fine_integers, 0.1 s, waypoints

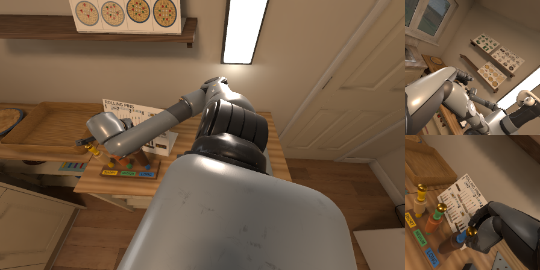R 482 -299 327, 0 1 -100, 59 -81 -1, 24, tips 17 28 123, 25 68 124, 6 68 124, -14 42 56. L 169 294 835, -27 -93 -24, -96 28 -1, 96, tips 17 13 122, 29 -106 123, 6 -107 125, -18 -107 121. Base. Head -71 54. Camera 73 -69 835, 19 -56 -81, -95 -32 0
48160,-29938,32650,-29788,-9721,18,2363,1654,2802,12280,2547,6834,12436,560,6796,12412,-1352,4246,5648,16882,29430,83498,11446,-15324,9035,9600,1687,1270,12194,2906,-10601,12348,560,-10693,12458,-1799,-10701,12100,0,0,0,-12466,9417

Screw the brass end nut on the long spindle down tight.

48119,-30023,32652,-26831,-16207,-65,3015,1655,2428,12279,2542,7075,12434,560,7088,12410,-1333,4170,5713,16913,29435,83421,11446,-15324,9035,9600,1684,1264,12196,2906,-10598,12349,560,-10690,12459,-1799,-10702,12099,0,-3,9,-12447,9405
